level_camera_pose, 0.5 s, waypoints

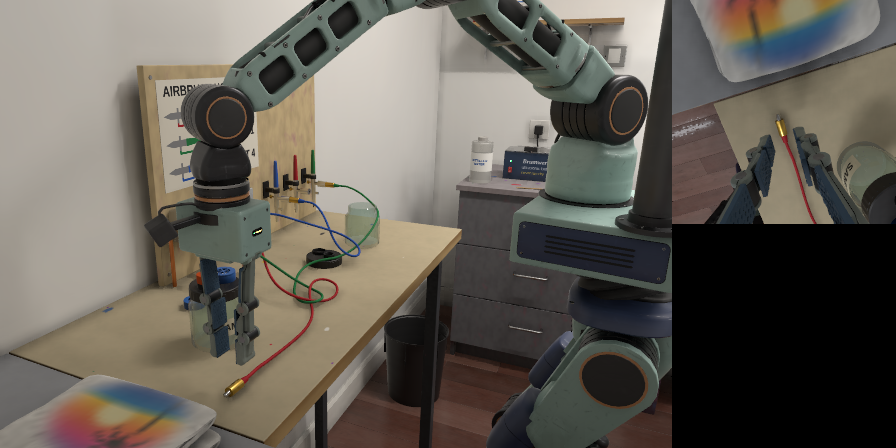R -131 338 616, 0 100 1, -88 0 48, 28. Base. Camera 407, 0 29 96, 100 0 0
R467584404500600501412500548028 B500500500

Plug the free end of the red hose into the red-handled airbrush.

R468596403
